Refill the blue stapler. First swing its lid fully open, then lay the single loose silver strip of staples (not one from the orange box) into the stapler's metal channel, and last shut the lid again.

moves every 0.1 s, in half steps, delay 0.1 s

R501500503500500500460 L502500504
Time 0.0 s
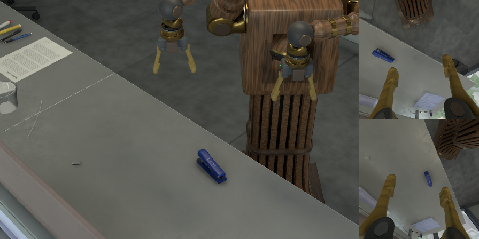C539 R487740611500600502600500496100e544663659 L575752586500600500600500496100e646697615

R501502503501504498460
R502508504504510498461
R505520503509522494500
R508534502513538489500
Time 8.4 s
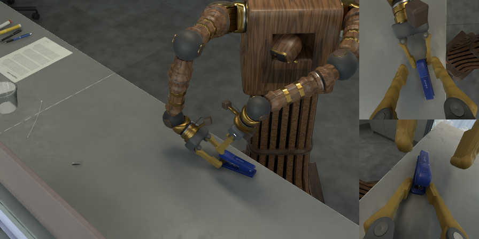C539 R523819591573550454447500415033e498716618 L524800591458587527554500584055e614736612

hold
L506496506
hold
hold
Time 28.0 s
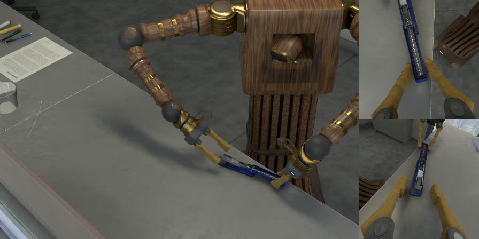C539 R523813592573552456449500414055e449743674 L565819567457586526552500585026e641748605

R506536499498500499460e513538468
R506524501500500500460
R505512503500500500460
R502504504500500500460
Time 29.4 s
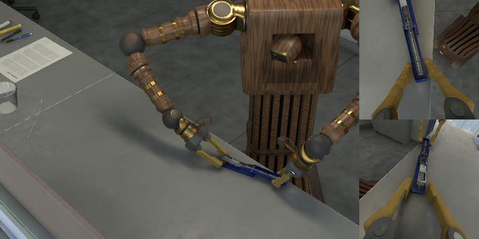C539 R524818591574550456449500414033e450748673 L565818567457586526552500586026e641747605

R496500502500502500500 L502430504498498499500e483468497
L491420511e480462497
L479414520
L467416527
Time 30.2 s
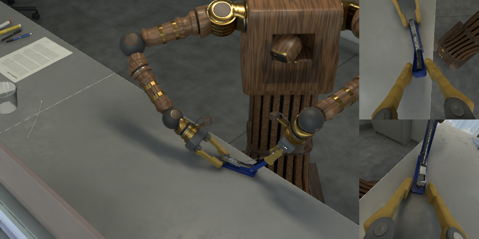C539 R524818591574550455449500414033e450748673 L557796571457587525551500586026e642733605

L425472550
L421484552
L421500552
L422514551
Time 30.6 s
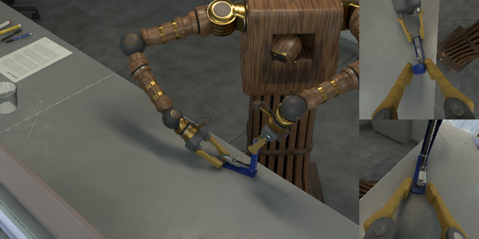C539 R524818591574550455448500414033e450748673 L545792579457587525551501586026e634729606

L426528548
L431542547
L438554544
L445560539
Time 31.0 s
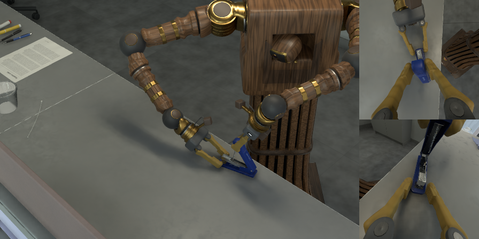C539 R524818591574550455448500414033e450748673 L533796586457587525551500586026e624732608

L458562530
L468556525
L480548518
L488538516
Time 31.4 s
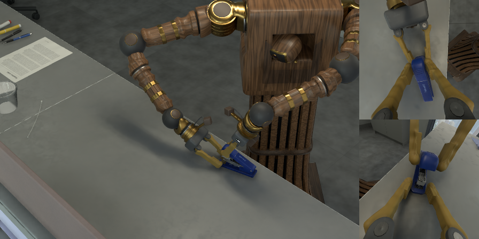C539 R523818591574550455448500415033e450748673 L526807590457587525551500586025e616739611

L493532512
L495526511
L499516509
hold
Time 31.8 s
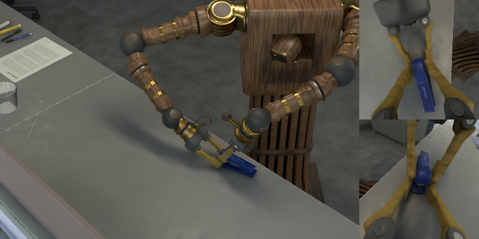C539 R523818591574550455448500415033e450748673 L524812590457587525551500586025e613743612

hold
hold
L502498508500500500530
hold
hold
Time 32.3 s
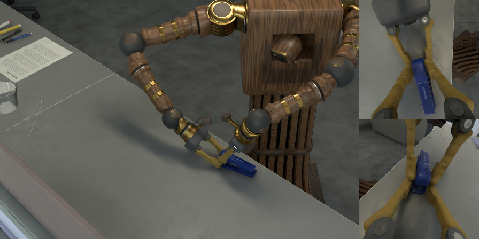C539 R523818591574550455448500415033e450748673 L524813591457587525551500586029e613744612

hold
hold
hold
L504490505
L504482505
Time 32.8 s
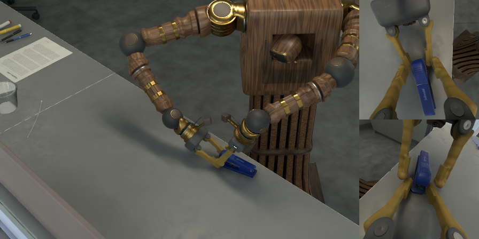C539 R523818591574550455448500415033e450748673 L524813591457587525551500586055e613744612

L505462503
L510436499
R495500504 L528420489e517464492
R487498506 L555414475e538458484
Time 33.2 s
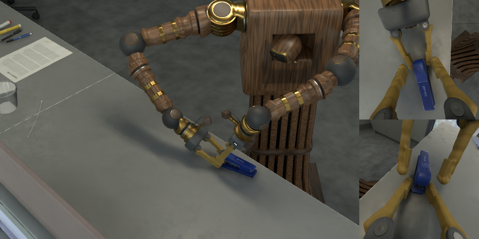C539 R523818591574550455448500414033e450748673 L524808591457587525551500586055e614741612

R474498508500506500500 L575420462e554466481
R463498508500516500500 L582430459e554478481
R463498508498528499500 L574446463e545488488
R461502509500538500500 L558462474
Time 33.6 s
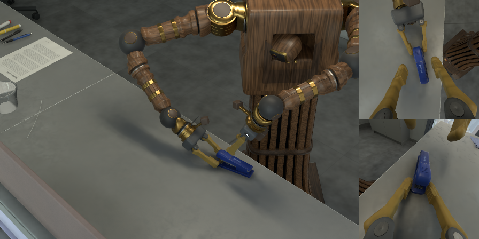C539 R520818592573550453446500416033e449748675 L534795585457587525551501586055e624732608

R461504514502542501500 L537476485
R460504515502542501500 L519486495
R459504517502542501500
R456504518503540499500
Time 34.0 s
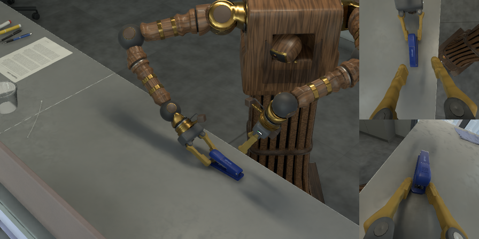C539 R514818592561551439430499429033e448747683 L541791581457587525551500586055e630729607

R454504521500534500500
R453502523
R457502525499512502500
R465500523
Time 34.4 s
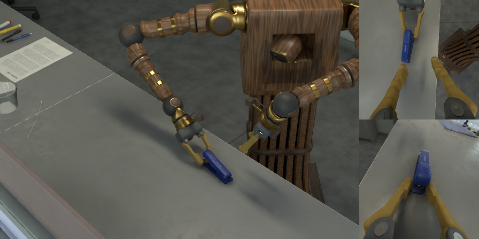C539 R509819592548552429417500444033e448748688 L541790581457587525551500586055e630729607

hold
hold
hold
hold
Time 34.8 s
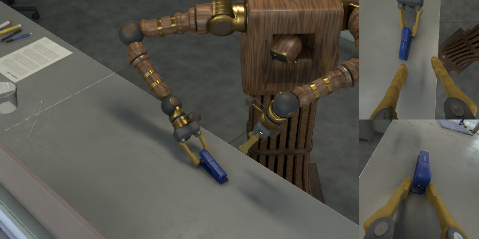C539 R507819593546552428416500446033e448747689 L541790581457587525551500586055e630729607

hold
hold
hold
L499498506
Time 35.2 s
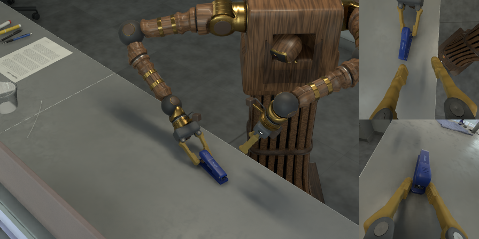C539 R507819593546552428416500446033e448747689 L541790581457587525551500586055e630729607

hold
R483500520
hold
hold
R483500520500498500522
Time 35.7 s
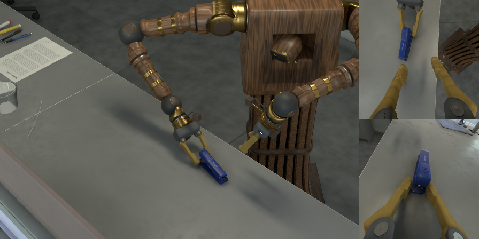C539 R507819593546552428416500446033e448747689 L541790581457587525551500586055e630729607

hold
hold
hold
hold
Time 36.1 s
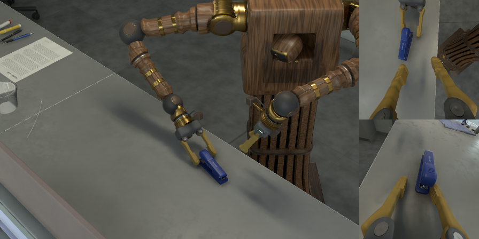C539 R509819595547552429417500445054e448747689 L542790581457587525551501586055e630729607

hold
R483502516500500500500 L498500503
hold
hold
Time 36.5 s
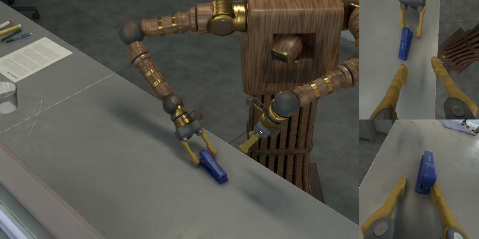C539 R509819595547552429417500445054e448747689 L541790581457587525551500586055e630729607

hold
hold
R487494525
R483482525
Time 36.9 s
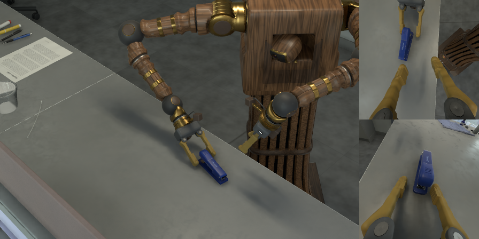C539 R508819594547552429416500445055e448747689 L541790581457587525551500586055e630729607

R476466520500500500500
R473450514497502501500
R470442510496500500500
R471436508495498497500
